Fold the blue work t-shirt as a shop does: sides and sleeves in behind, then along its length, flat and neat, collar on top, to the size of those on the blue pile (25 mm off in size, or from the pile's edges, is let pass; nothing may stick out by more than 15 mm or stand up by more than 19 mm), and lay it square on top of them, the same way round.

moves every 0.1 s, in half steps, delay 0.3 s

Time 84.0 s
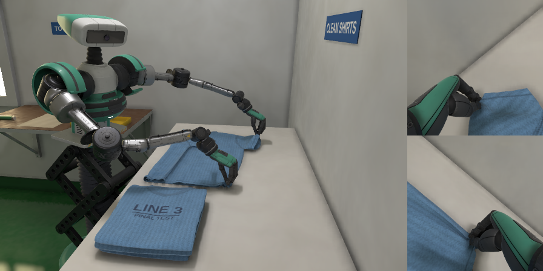C519 R528637528510600499598490485000t513540625i522551626m501550626r487547622l472549609e421591496 L575627646505600499401505514000t515459625i523449626m507450626r487453621l472451609e470559674

R488486502499500493500 L468456504500500496500
R492490503 L479472504
hold
hold
R501502498
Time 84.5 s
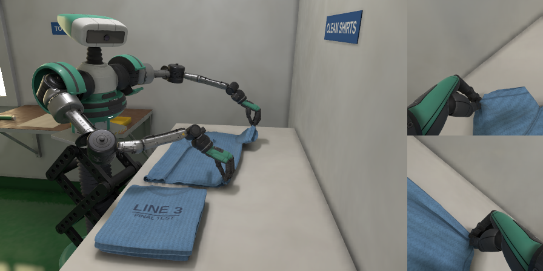C519 R526633528516599497598484485000t513540625i522551626m501550626r487547622l472549609e418592493 L569615647509600499401509514000t515459625i523449626m507450626r487453621l472451609e463555682

hold
hold
hold
hold
hold
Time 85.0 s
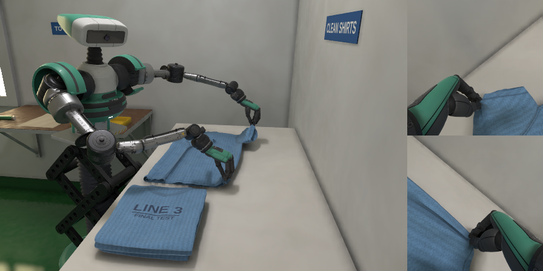C519 R526633528515599497598484485000t513540625i522551626m501550626r487547622l472549609e418592493 L569616647508600499401508514000t515459625i523449626m507450626r487453621l472451609e463555682

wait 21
R493490501500498496500 L481478503500500496500
R487480501500498494500 L461458506499500493500
R480478503499500491500 L449452508499500493500
R477482504499500491500 L445458508499500493500
R477486504499500491500 L442468509499500493500
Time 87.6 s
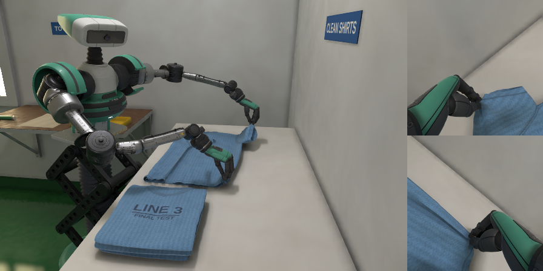C519 R525632528518598498597482486000t513540625i522551626m501550626r487547622l472549609e417592492 L565612648511599499402511514000t515459625i523449626m507450626r487453621l472451609e459554686

R478488502499500491500 L441474509499500493500
R477490504497500490500 L436480509499502493500
R475492503497500490500 L434484510499502493500
R473494504499500491500e478504485 L431490511497500492500
R473494504499500491500 L429496510497500492500e429496528
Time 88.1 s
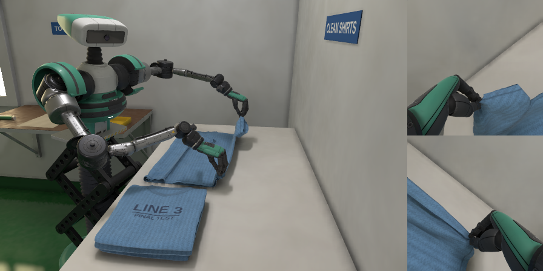C519 R519628529526596496595474486000t513540625i522551626m501550626r487547622l472549609e411595488 L551604650518598498403518514000t515459625i523449626m507450626r487453621l472451609e444551696

R474496505499500491500 L429502510497500492500
R473498504497500492500 L429508510497500490500
R473500502497500492500 L430516513499500491500
R475502503499500491500 L433518512499500491500
R475504503499500491500 L435522511497500490500
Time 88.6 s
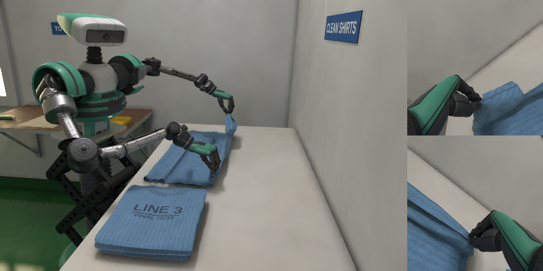C519 R512627530534594495593466486000t513540625i522551626m501550626r487547622l472549609e404597484 L533603652526596496405527514000t515459625i523449626m507450626r487453621l472451609e425549702

R475504503499500491500 L436524509497502490500
R477506504497500490500 L441528509497502490500
R480508503497500490500 L445530508497500490500
R481510503499500493500 L452532507497500490500
R483508504499500493500 L457534506497500490500
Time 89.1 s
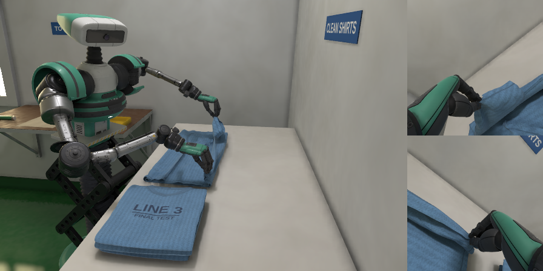C519 R506627531541591494590458487000t513540625i522551626m501550626r487547622l472549609e397600482 L516609655535593495408536514000t515459625i523449626m507450626r487453621l472451609e406549703

R484512502499500493500 L460534508497500490500
R484512502499500493500 L463534507497500490500
R486512503499500493500 L468534504499500491500
R490510503499500493500 L473536502499500491500e455544478
R493512501499500493500e488504497 L479534504499500491500e462538476
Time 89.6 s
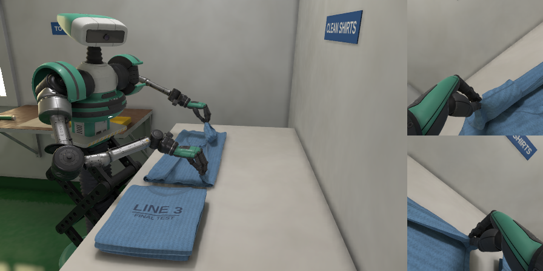C519 R502630532547588493587452487000t513540625i522550626m501550626r487547622l472549609e392602482 L505618657544590493411544513000t515459625i523450626m507450626r487453621l472451609e390559699

R494514500499500493500 L483534504497500490500e468536477
R494510498499500493500 L486530503497500492500e471536475
R494514500500500496500 L486532503499500493500e480528481
R496510500500500494500 L490528503499500493500e492518488
R497510501500500496500 L495530502499500493500e501508498
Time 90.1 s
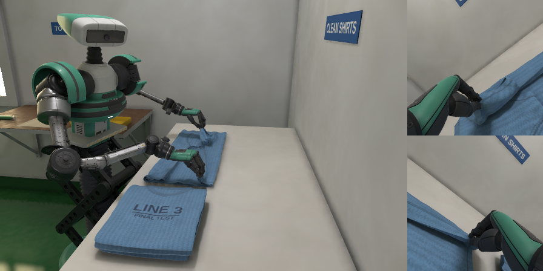C519 R500633532553585492584447488000t513540625i522550626m501550626r487547622l472549609e389604482 L500627657551586492415552512000t515459625i523450626m507450626r487453621l472451609e380570693

R500508500500500496500 L497526501500500494500e503508499
R499508502500500496500 L498522499500500496500e504508500
L498512499e501506498
R498502499 Le498502499
L498500499501500498500e501502498
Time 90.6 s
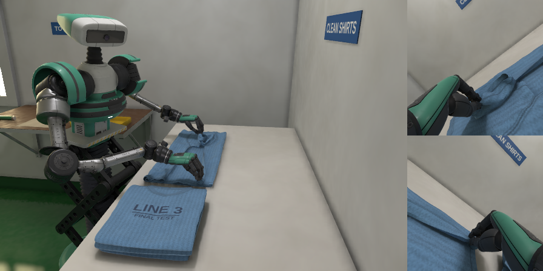C519 R500636532557582492581443488000t513540625i522550626m501550626r487547622l472549609e387605483 L498634657556582492418557512000t515459625i523450626m507450626r487453621l472451609e379574691

hold
hold
hold
hold
hold
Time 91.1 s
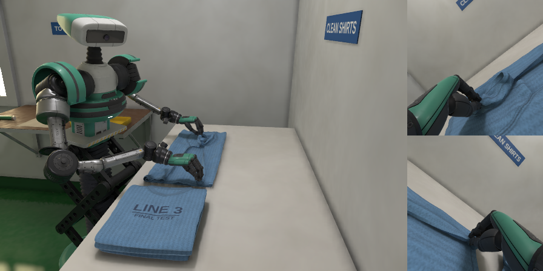C519 R499636532557582492581443488000t513540625i522550626m501550626r487547622l472549609e386605483 L498635657557582492419557512000t515459625i523450626m507450626r487453621l472451609e379574691

R500496500 L500496500
R500494500t505531486i498485493m503493495r500504501l500504501 L500492500t504471486i497515493m498507495r500497501l499496501e505486509
R501492498t503509495i499500499m502505498r500511501l499509501 L500492500t502492495i498499498m498496498r500492500l498488501e512480513
R500492500t502489499i500508499m501514499r500515500l500519500 L500492500t501511499i499492499m499489500r499483501l499482500e510480513
R500492500t503484499i502515500m501512499r500515499l500516500 L500492500t503516500i501485500m499484500r500486500l500485500e508486507
R500492500t503483500i502518500m501513500r500510499l501509499 L500492500t503519501i501484499m499486500r501492500l501492499e509482510
R496494500501500503500t501491500i501510500m501507500r500506500l501505499 L496494500500500504500t501509501i500490500m499493500r501494500l501495499
R490498503501500507500t500498500i500502499m501503500r500503500 L492498503501500507500t500502500i500497500
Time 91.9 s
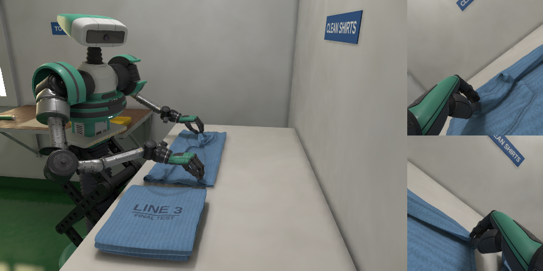C519 R500635532557582492581443488005t514537624i520555625m503559625r487559622l471562610e387605483 L498633657557582492419558512003t514462623i521444625m505443625r487441622l471438610e381570694

R488496502501500509500e501496496 L490498503503500510500i500501500l501498500e522454520
R484496502500500511500i500499500e500494494 L487498501502500512500i500501500e529446520
R481494503502500512500t500501500 L484496502501500513500i500501500e533438520
R480494503503500514500 L481496503502500516500
R477490504504500517500 L482494501503500519500
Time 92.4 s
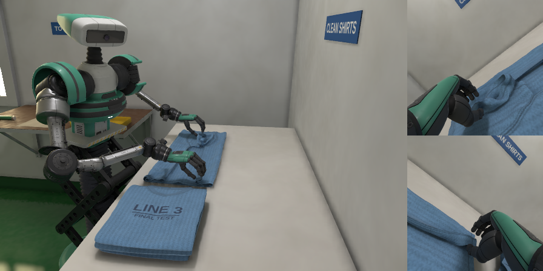C519 R497634532553585492584447488027t515525624i521568625m504568625r487568621l473570609e387604482 L496632658553585493416553512027t515474624i521432625m504432625r488433622l472430609e386560698

R477488504503500519500 L482494501503500519500
R479486504501500518500 L480492501503500519500
R480484503501500518500 L480490503503500519500
R480480503502500516500 L481488503503500519500
R484478502504500517500 L484486502501500518500
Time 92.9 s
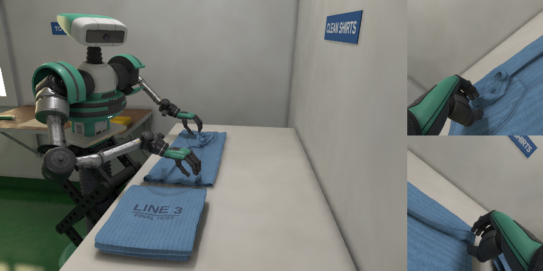C519 R491632533541591494590459487026t515526624i521568625m504568625r487568621l472570609e387601479 L491631659539592494409540513026t515474624i521433625m504433625r488432622l473430609e394544701

R487478501504500517500 L486486503501500518500
R490478503502500516500 L488486502502500516500
R493478501501500513500 L491486501503500514500
R495480502501500513500 L493486501504500512500
R497482501502500512500 L496486500502500512500
